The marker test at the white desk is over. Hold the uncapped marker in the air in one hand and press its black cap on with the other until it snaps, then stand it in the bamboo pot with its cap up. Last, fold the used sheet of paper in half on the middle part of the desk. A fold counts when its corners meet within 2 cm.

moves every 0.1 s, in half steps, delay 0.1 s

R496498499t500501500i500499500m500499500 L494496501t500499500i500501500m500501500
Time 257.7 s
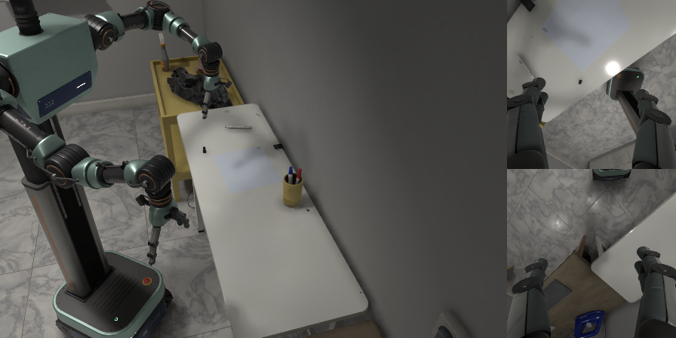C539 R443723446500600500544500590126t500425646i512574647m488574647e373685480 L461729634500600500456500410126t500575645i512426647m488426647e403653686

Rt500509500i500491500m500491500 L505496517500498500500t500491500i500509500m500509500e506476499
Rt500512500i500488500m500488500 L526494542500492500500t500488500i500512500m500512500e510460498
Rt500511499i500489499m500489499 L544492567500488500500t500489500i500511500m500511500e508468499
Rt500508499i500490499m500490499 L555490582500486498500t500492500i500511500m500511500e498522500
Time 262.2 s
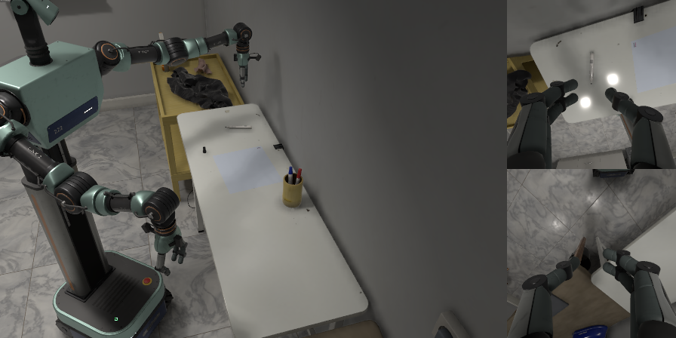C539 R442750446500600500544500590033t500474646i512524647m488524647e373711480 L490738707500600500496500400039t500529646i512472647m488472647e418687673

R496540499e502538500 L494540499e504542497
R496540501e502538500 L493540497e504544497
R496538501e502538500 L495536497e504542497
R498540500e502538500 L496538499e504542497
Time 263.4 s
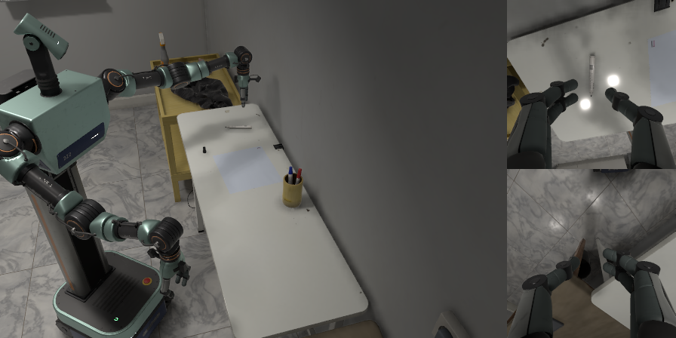C539 R442777446500600500544500590033t500474646i512524647m488524647e373738480 L490765708500600500496500400039t500529646i512472647m488472647e418714673

R496540499e502540500 L495538497e502544498
R496540499e502540500 L496538499e504542497
R496540499e502538500 L496538499e504542497
R498536500e502536500 L496536499e504542497
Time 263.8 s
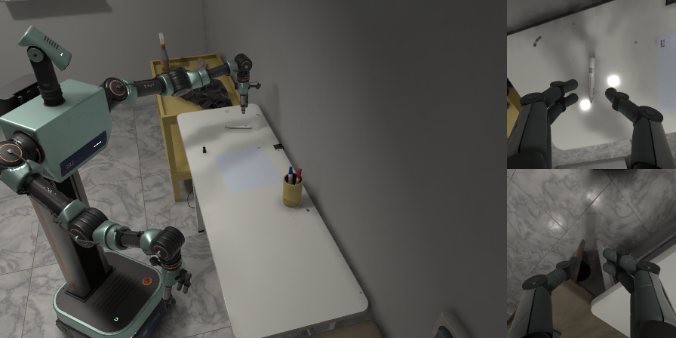C539 R442786446500600500544500590033t500474646i512524647m488524647e373747480 L490774707500600500496500400039t500529646i512472647m488472647e418723673

R498532500e504536499 L496532499e502540498
R498524500e504532499 L496524499e504536497
R496514499e502520500 L495512497e502522498
R496506499 L495502497
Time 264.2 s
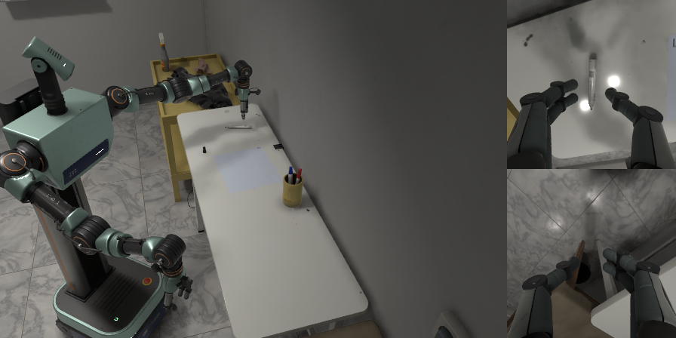C539 R442794446500600500544500590033t500474646i512524647m488524647e373756480 L490782708500600500496500400039t500529646i512472647m488472647e418732673

R496502499
hold
L496500499
hold
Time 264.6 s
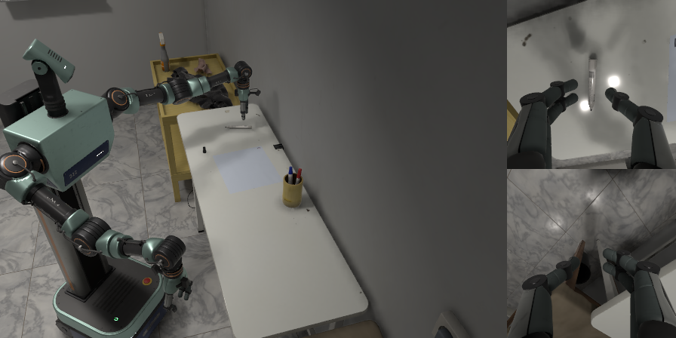C539 R442794446500600500544500590033t500474646i512524647m488524647e373756480 L490782707500600500496500400039t500529646i512472647m488472647e418732673

L496500499t500497500i500503500m500503500
L497518496t500496499i500502500m500502500
L499542494t500489497i500508498m500508498
L499554494t500498500i500501500m500501500
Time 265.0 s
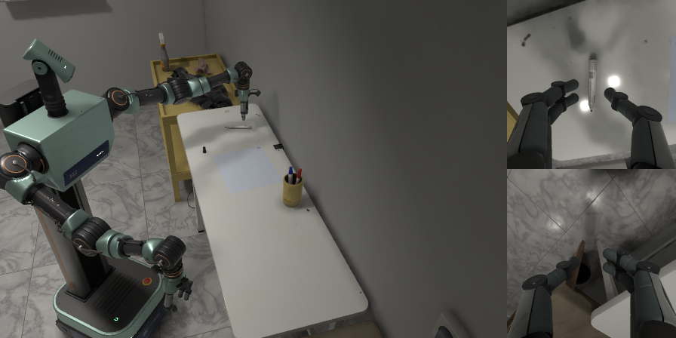C539 R442794446500600500544500590033t500474646i512524647m488524647e373756480 L490784707500600500496500400036t500527646i512474647m488474647e418733672

L499552496500498500500t500491497i500507498m500507498
L497544496t500503501i500500501m500500501
L496530499t500503501
L496524499
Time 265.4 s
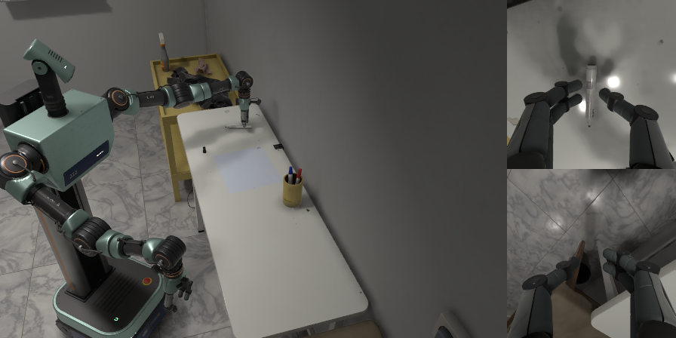C539 R442794446500600500544500590033t500474646i512524647m488524647e373756480 L491796707500600500497500400025t500521644i512479646m488479646e420736669

L496520499
L496512499
hold
Li500499500m500499500
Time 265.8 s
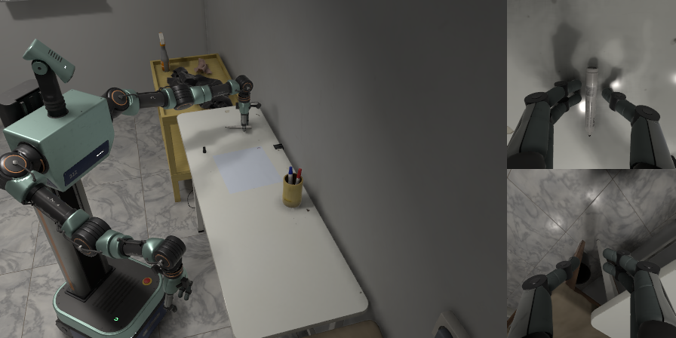C539 R442794446500600500544500590033t500474646i512524647m488524647e373756480 L490800707500600500497500400029t500524645i512478646m488478647e421737668

hold
hold
L497504496
L497508496
L497510496
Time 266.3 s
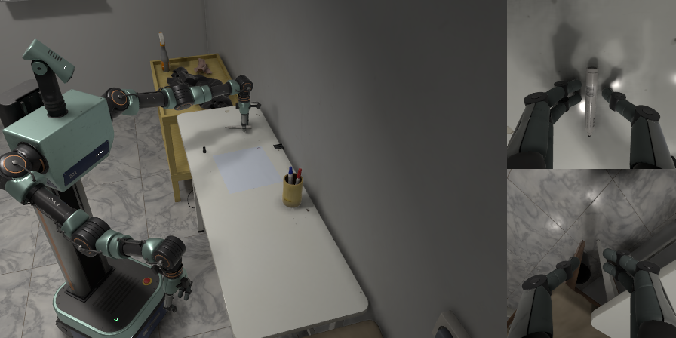C539 R442794446500600500544500590033t500474646i512524647m488524647e373756480 L490800707500600500497500400029t500524645i512477646m488477646e421737668

Li500499501
Lm500499501
Li500499501
Lt500499501i500501501m500501501
L498506498t500496500i500504500m500504500
L498500498i500505500m500505500
Lt500495500i500505500m500505500
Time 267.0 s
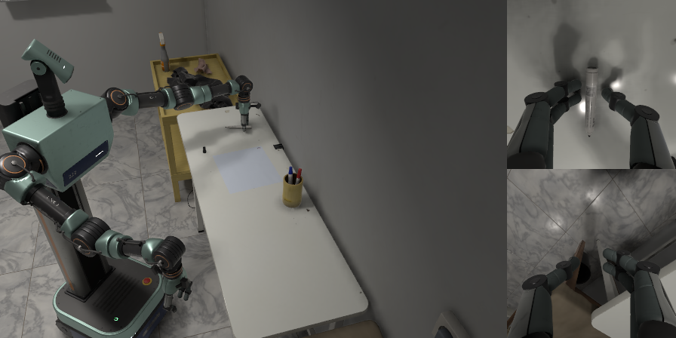C539 R442794446500600500544500590033t500474646i512524647m488524647e373756480 L490800707500600500497500400028t500523646i512478647m488478647e421736668

L496500499t500495500i500505500m500505500
Li500504500m500505500
Lt500495500i500505500m500505500
Lt500495500i500505500m500505500
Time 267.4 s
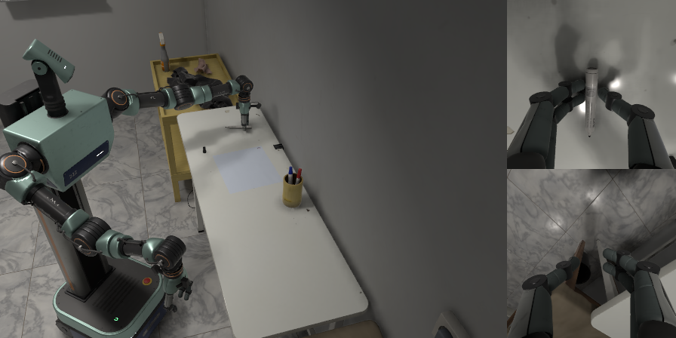C539 R442794446500600500544500590033t500474646i512524647m488524647e373756480 L491800707500600500497500400017t500518645i512484646m488484646e421737668

Lt500501500i500505500m500502500
L496500499t500496498i500502499m500503499
Lt500491496i500505497m500506497
Lt500486494i500508496m500509496
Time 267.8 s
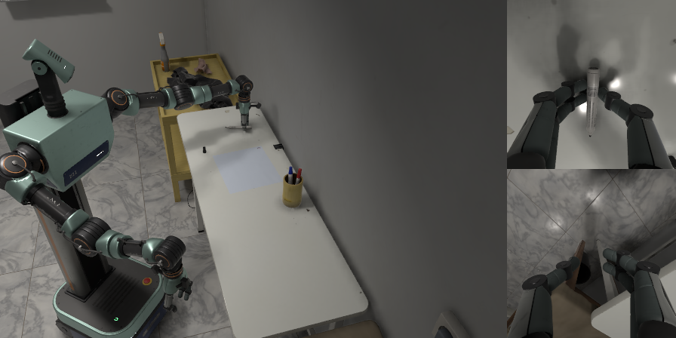C539 R442794446500600500544500590033t500474646i512524647m488524647e373756480 L491800707500600500497500400014t500517646i512486647m488486647e421737668

R498494500 L495496497
R498486500e502486500 L495486497e498492500
R498476500e502474500 L496474499e498480500
R496466499e500464500 L496462499e502466498
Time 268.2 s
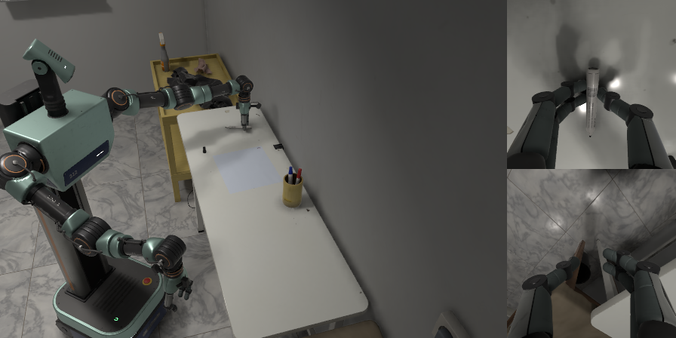C539 R442793446500600500544500590033t500474646i512524647m488524647e373755480 L491799707500600500497500400012t500515645i512486646m488487646e421736668

R496458499e502458500 L494456499e502460498
R496450499e502454500 L496448499e500458500
R496452499e504456499 L496450499e500460500
R498456498e502456500 L496454499e500462500
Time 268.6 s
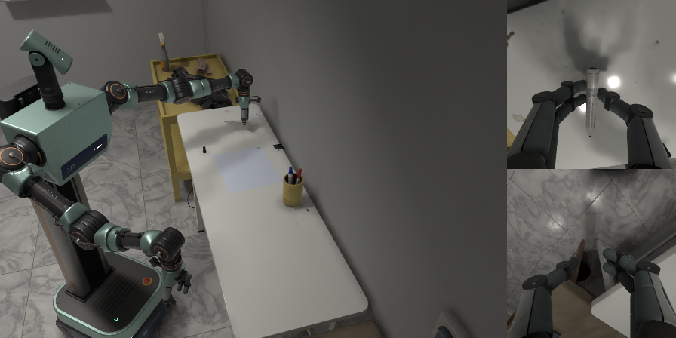C539 R442784446500600500544500590033t500474646i512524647m488524647e373747480 L491791707500600500497500400012t500515645i512486646m488487646e420728669

R498460500e502456500 L495456497e500462500
R496460501e502458500 L495458497e502462498
R496460501e502458500 L496458499e502460498
R498462498e502458500 L496460499e504460497
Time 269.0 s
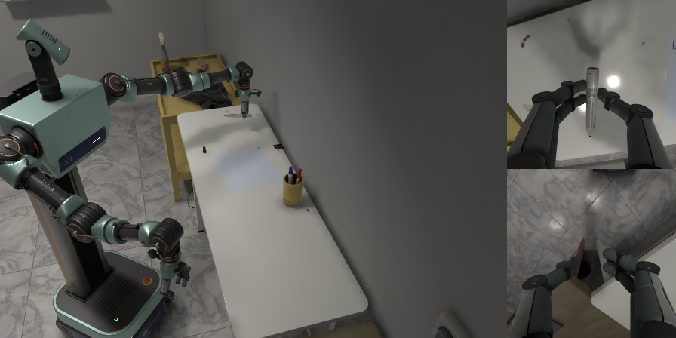C539 R442775446500600500544500590033t500474646i512524647m488524647e373739480 L491781707500600500497500400012t500515645i512486646m488487646e420720669

R498464498e502458500 L496462499e502462498
R498462498e502458500 L495462497e502462498
R496458499e502456500 L495456497e502460498
R496458499e502456500 L496456499e502460498
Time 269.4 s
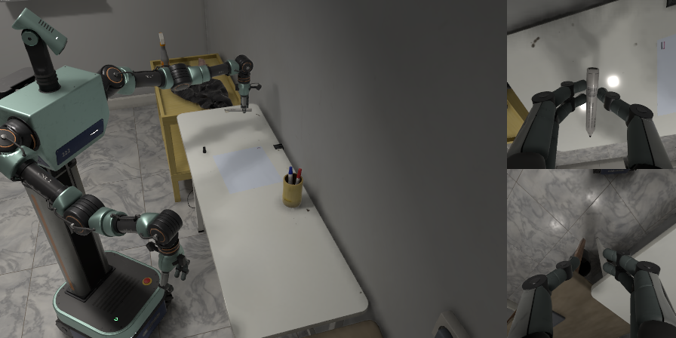C539 R442767446500600500544500590033t500474646i512524647m488524647e373730479 L491773707500600500497500400012t500515645i512486646m488487646e420712669

R496460501e502458500 L494458499e502462498
R496462501e502458500 L494460499e502462498
R496458501e502456500 L496456499e502460498
R498460498e502456500 L495458497e504460497
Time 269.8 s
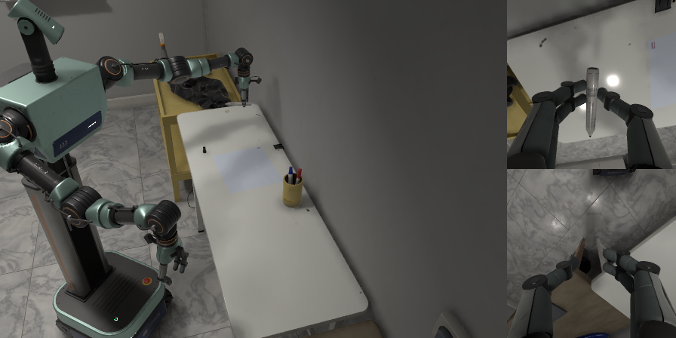C539 R442759446500600500544500590033t500474646i512524647m488524647e373722479 L491765707500600500497500400012t500515645i512486646m488487646e420703669

R498460498e502456500 L495458497e502460498
R496460499e502456500 L495458497e502460498
R496456499e502456500 L496456499e502460498
R496458501e502456500 L496458499e502460498
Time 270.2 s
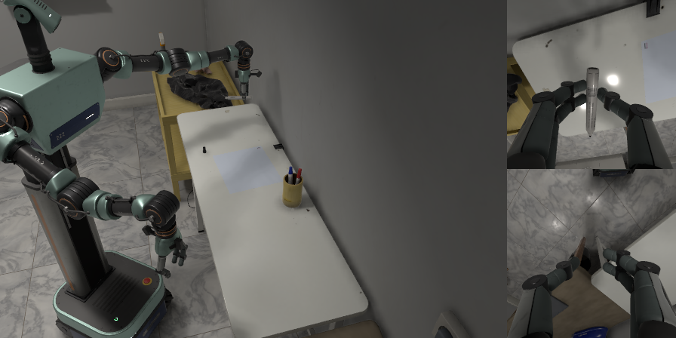C539 R442750446500600500544500590033t500474646i512524647m488524647e373713479 L491756707500600500497500400012t500515645i512486646m488487646e420695669

R496458501e502456500 L493458497e502460498
R496458501e502454500 L493456497e502458498
R498458498e502454500 L496456499e504458497
R498466498e502458500 L496462499e503462495
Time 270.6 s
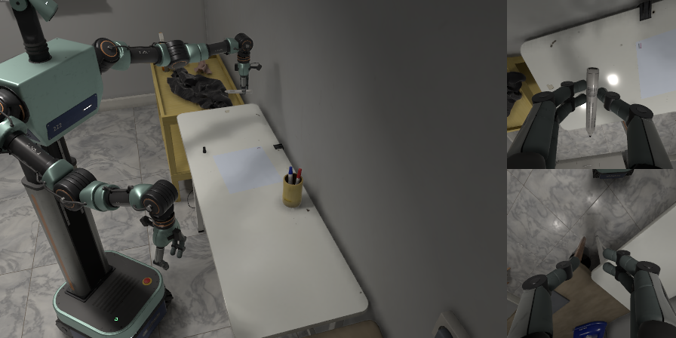C539 R442741446500600500544500590033t500474646i512524647m488524647e373705480 L491748707500600500497500400012t500515645i512486646m488487646e420686669

R496472499e500462500 L495472497e505464493
R496484499e500474500 L495482497e503476495
L495490497e503490495
R496498501
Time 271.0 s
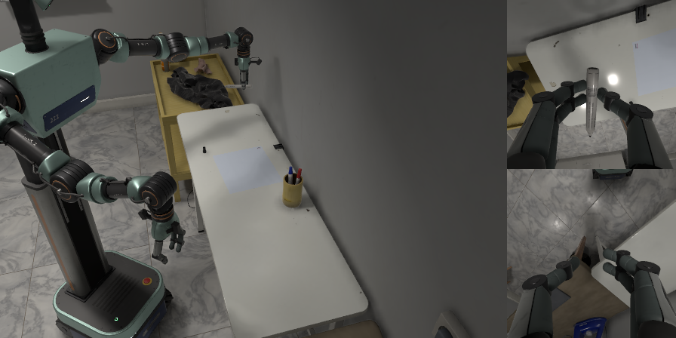C539 R442736446500600500544500590033t500474646i512524647m488524647e373698480 L491742707500600500497500400012t500515645i512486646m488487646e421679669

hold
hold
hold
R499500516508498497500 L490498467494502499500
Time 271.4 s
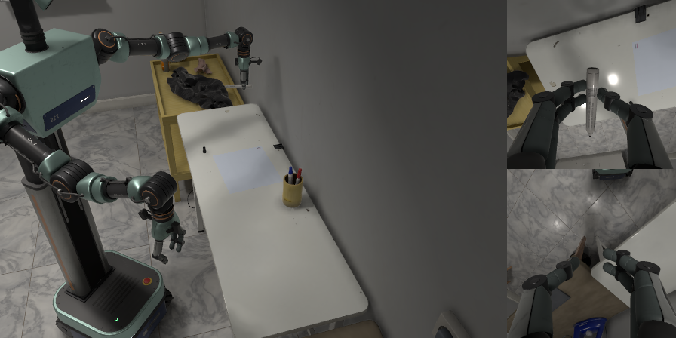C539 R442736446500600500544500590033t500474646i512524647m488524647e373698480 L491742707500600500497500400012t500515645i512486646m488487646e421679668

R500506536515496493500 L486500431484502499500
R501508553521494490500 L482504408478504500500
R503510562527494489500 L482506396474504501500
R506512566529494489500 L480506388472504501500
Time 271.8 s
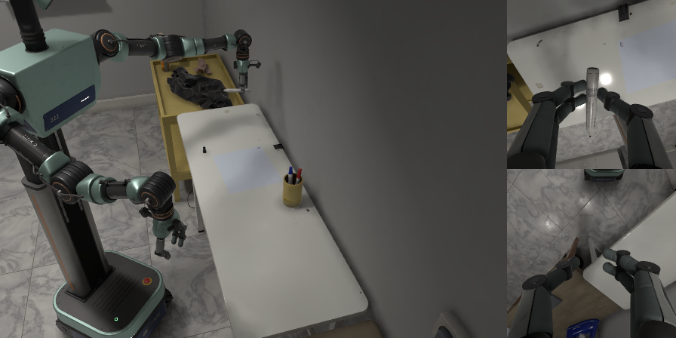C539 R443737453504600509541490591033t500474646i512524647m488524647e371701481 L489743695500600491495491401012t500515645i512486646m488487646e414683674

R507514564527494489500 L480506388472504501500
R507514564527494489500 L483506389472504501500
R506514566529494489500 L483506389472502501500
R505512564529494489500 L483506391472502501500
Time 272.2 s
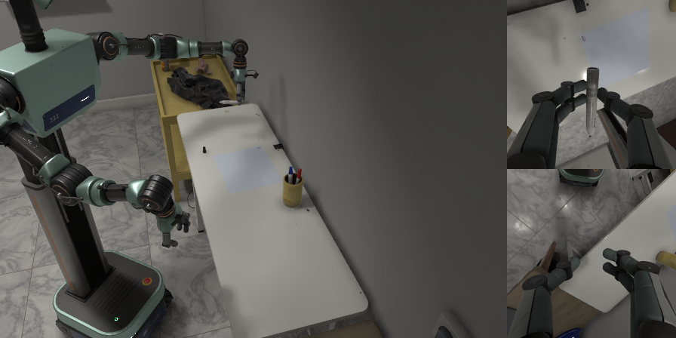C539 R445741468510595529536469588033t500474646i512524647m488524647e369705484 L486745671498596472492471404011t500515645i512486646m488487646e408684678

R503514564529492489500 L483506391472504501500
R505512564526492487500 L483506391472504501500
R505514564526494487500 L483508391472504501500
R507514564529494489500 L483508393472504501500
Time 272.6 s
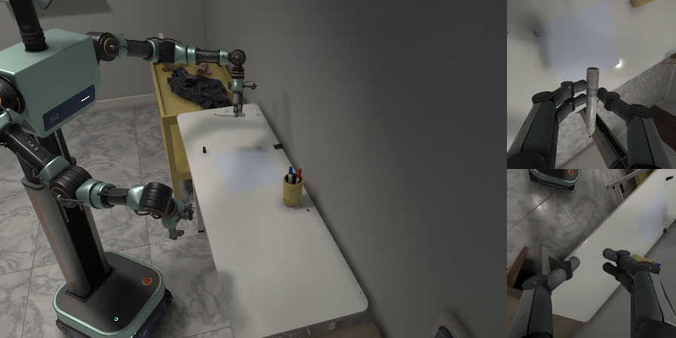C539 R447743482516586548528449582033t500474646i512524647m488524647e367709487 L483747648496588453491453412011t500515645i512486646m488487646e405689677

R506514566529494489500 L483508391472504501500
R505514564527494489500 L485506393474504501500
R506514566527494489500 L485508391474504501500
R505514564527492489500 L483508393474504501500
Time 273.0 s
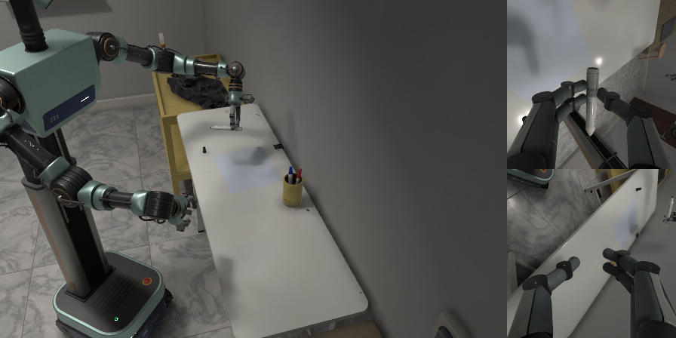C539 R449747497520573565519432571033t500474646i512524647m488524647e365713491 L480749624494577437489436424011t500515645i512486646m488487646e405698672

R506516566529492489500 L483508389474504501500
R506514566529494489500 L485508389474502501500
R505514564527494489500 L485508393474502501500
R506514566526494487500 L483508393474504501500
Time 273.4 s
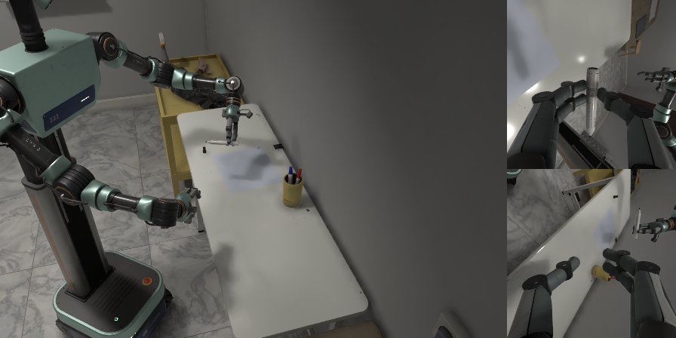C539 R452750512521557580510418556033t500474646i512524647m488524647e365714494 L477751600491563423488423438011t500515645i512486646m488487646e404709662

R507514566526494487500 L483510393474504501500
R506514566527494489500 L485510391474504501500
R507512562525494490500 L485510389474504501500t500489496i500509497m500509496
R504510546519496493500 L485508393474504501500
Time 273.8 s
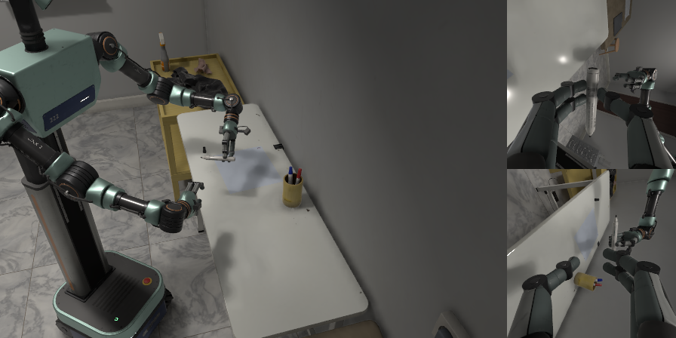C539 R454753527521538590501408539033t500474646i512524647m488524647e367713498 L474754577488547412487412455011t500515645i512486646m488487646e404719647

R500506535515496493500 L483508391474502501500
R497500519 L483506393476502500500
L482504400480502500500
L485496417486502498500
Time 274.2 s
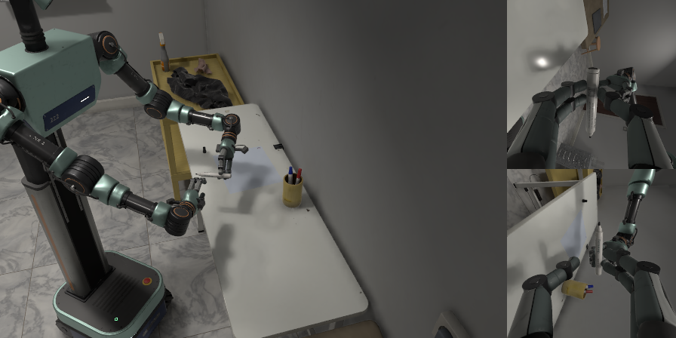C539 R455755535520527594495404528033t500474646i512524647m488524647e371708498 L471755553486529405487405473011t500516645i512487646m488487646e403725630

L486490433
L487486448498500500500
L489486459
L492490477
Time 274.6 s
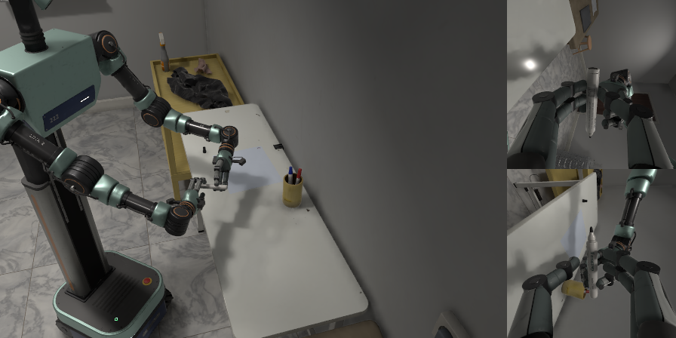C539 R455755534520527594495404529033t500474646i512524647m488524647e371708498 L469754538485523404486403479011t500516645i512487646m488487646e403726619

L497494492
hold
hold
hold
hold
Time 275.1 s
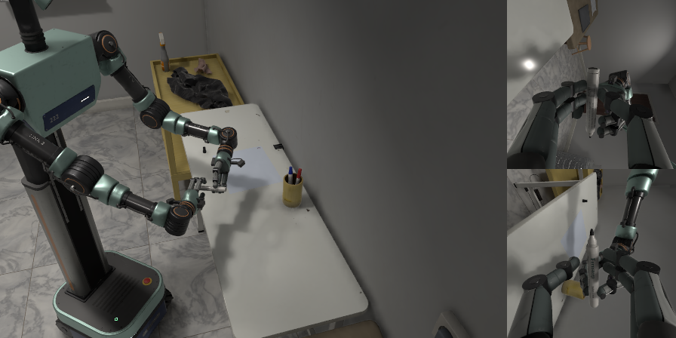C539 R455755534520527594495404529033t500474646i512524647m488524647e371708498 L468753535485523404486403479011t500516645i512487646m488487646e403727617

hold
L498498502
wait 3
Rt500506500i500495500m500495500
hold
Rt500506500i500495500m500495500
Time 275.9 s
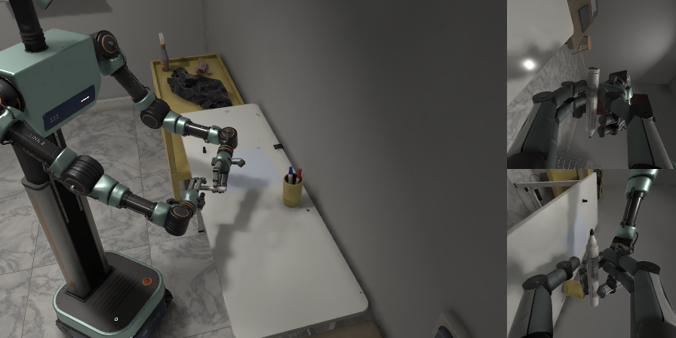C539 R455755534520527594495404529031t500475646i512524647m488524647e371708498 L469753535485523404486403479011t500516645i512487646m488487646e403727618

Rt500506500i500495500m500495500
Rt500506500i500495500m500495500
Rt500506500i500495500m500495500
Rt500506500i500495500m500495500
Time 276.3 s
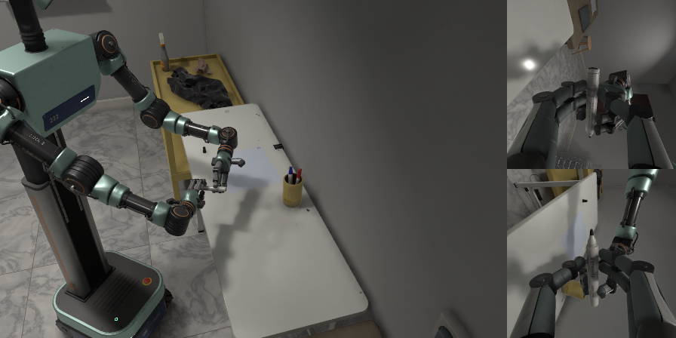C539 R455755534520527594495404529017t500483646i512517647m488517647e371708498 L469753535485523404486403479011t500516645i512487646m488487646e403727618

Rt500505498i500496499m500496499
Rt500514493i500489495m500489495
R496496501t500523487i500482491m500482491
Rt500525486i500480491m500480491
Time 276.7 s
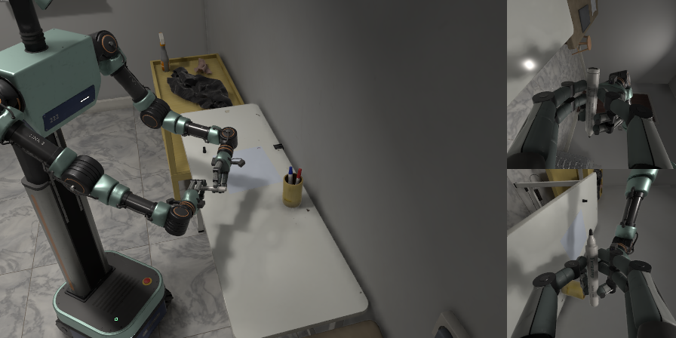C539 R455755534520527594495404529012t500486646i512515647m488515647e371708498 L469753535485523404486403479011t500516645i512487646m488487646e403727618

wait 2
Lt500494498i500504499m500504499
Lt500501500i500501500m500501500
Lt500501500i500499500m500499500
Lt500502500i500497500m500497500
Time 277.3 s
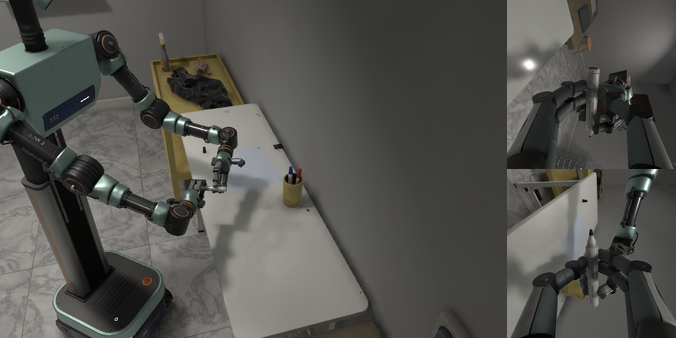C539 R455755535520527594495404529010t500487645i512515646m488515646e371708498 L469753535485523404486403479013t500517645i512486646m488486646e403727618

Lt500503500i500496500m500496500
Lt500508500i500491500m500491500
Lt500509500i500490500m500490500
hold
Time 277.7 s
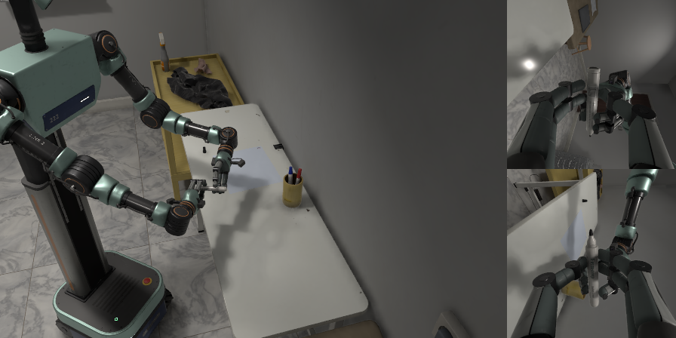C539 R455755534520527594495404529010t500487645i512515646m488515646e371708498 L469753535485523404486403479022t500521645i512482646m488482646e403727618

Lm500495500
Li500498500
hold
hold
L498494514
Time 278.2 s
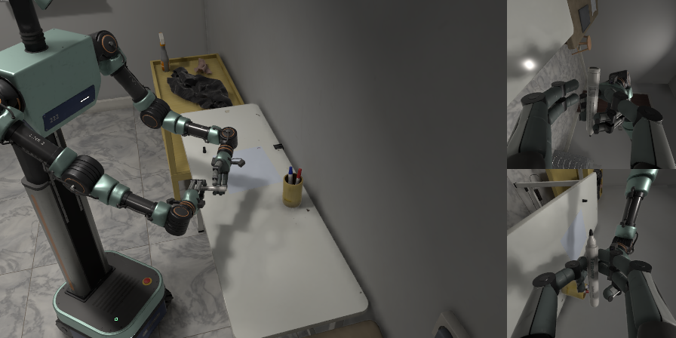C539 R455755534520527594495404529010t500487645i512515646m488515646e371708498 L469753535485523404486403479037t500528645i512474646m488474646e403727618

L503490538
L501492565506500499500
L495500584514500498500
L484510594522500496500
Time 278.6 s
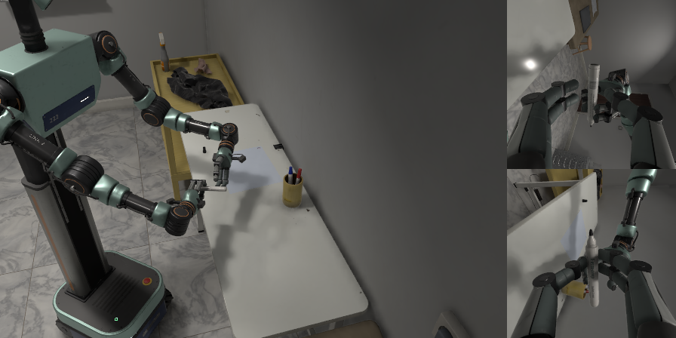C539 R455755534520527594495404529010t500487645i512515646m488515646e371708498 L469752543485524404486404478037t500528645i512474646m488473646e402726623

L477520598530500497500
R494496499 L473526598534498496500
L473528598536498496500
R503496491500506502500 L473528598536500496500
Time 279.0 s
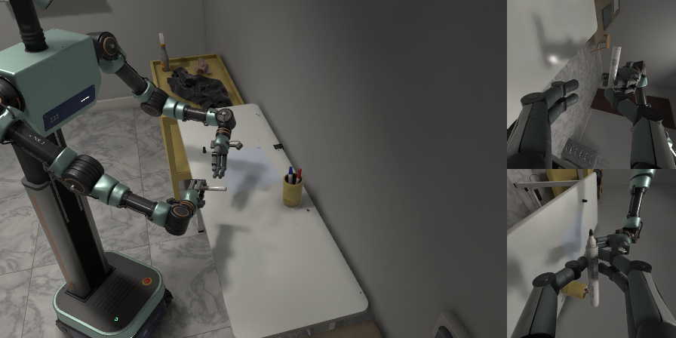C539 R455754535520527594495404529010t500487645i512515646m488515646e371708498 L466757564487544411484411458037t500528645i512474646m488473646e398725641

R516496477503516504500 L473528600536500496500
R528496465503526506500 L473528600536498496500
R535496457504532510500 L473528598536498496500
R540496452504536510500 L473528598534498496500
